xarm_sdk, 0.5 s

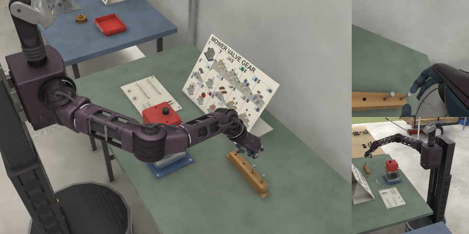R 568 -473 156, 0 1 -100, 82 -58 0, 12, tips 14 22 90, 14 57 92, 5 37 62, -8 34 56, -18 33 50. Base. Camera -35 -1000 1080, 37 61 -70, 86 -51 1
arm.set_servo_cartesian([568.0, -473.2, 156.2, -179.7, -0.7, 54.7])
arm.set_gripper_position(127)
arm.move_thumb(14.0, 22.0, 90.2)
arm.move_index(14.2, 56.8, 91.7)
arm.move_middle(5.2, 36.6, 62.3)
arm.move_ring(-8.1, 33.9, 55.7)
arm.move_little(-17.9, 32.9, 50.2)
base.move(0.0, 0.0, 0.0)

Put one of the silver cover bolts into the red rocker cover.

arm.set_servo_cartesian([587.6, -501.8, 127.9, -180.0, 0.1, 45.0])
arm.move_thumb(14.1, 21.3, 89.5)
arm.move_index(13.9, 56.9, 91.7)
arm.move_middle(5.2, 36.5, 63.0)
arm.move_ring(-8.9, 33.9, 55.8)
arm.move_little(-17.6, 33.1, 50.6)
base.move(0.1, 0.1, 0.0)
